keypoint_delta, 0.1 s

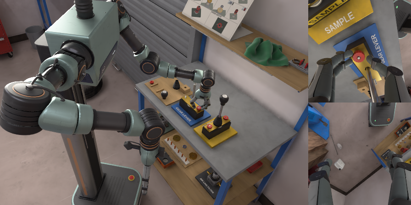R -2 772 495, 0 100 0, 20 0 98, 126, tips 0 -75 146, 12 74 147, -12 74 147. L 282 1054 1116, -7 99 12, -100 -7 -5, 31, tips 0 25 146, 12 -23 146, -12 -24 147. Base. Camera 1152, 1 68 74, 100 -2 0

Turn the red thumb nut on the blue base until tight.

R500500499 L501500499504500501495499500t500499500i500500500m500500500 B500500500
